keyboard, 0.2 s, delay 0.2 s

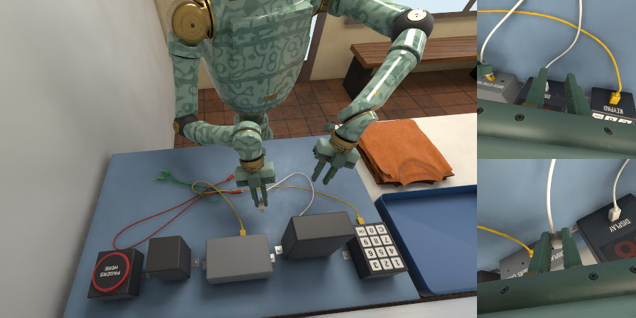R 56 629 299, 20 84 -50, 97 -24 -2, 16. L 238 590 357, -26 92 -30, 96 20 -20, 26. Base. Camera 709, -2 80 59, 100 2 0

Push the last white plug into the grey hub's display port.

R> a20 f3 s16 q2 j5 x16 L> d1 s4 k2 q1 l4
